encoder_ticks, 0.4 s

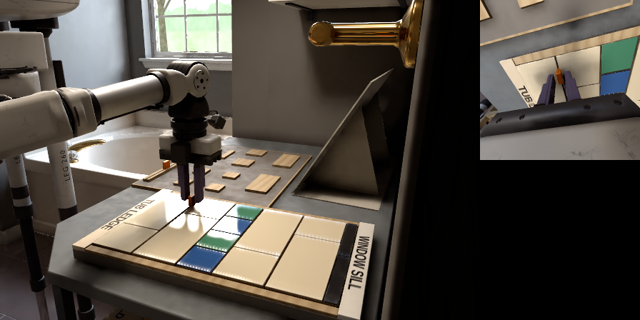R joints 38 95 -78 125 -79 97 -15, 591 163 50, 0 -1 -100, 97 23 0, 20. Torso joints 533. Base. Camera 1070 -339 339, -56 77 -30, 81 58 0
2477,3134,1159,3465,1152,3150,1878,20,533,0,0,2048

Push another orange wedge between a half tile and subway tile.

2466,3151,1184,3467,1180,3160,1897,20,533,0,0,2048
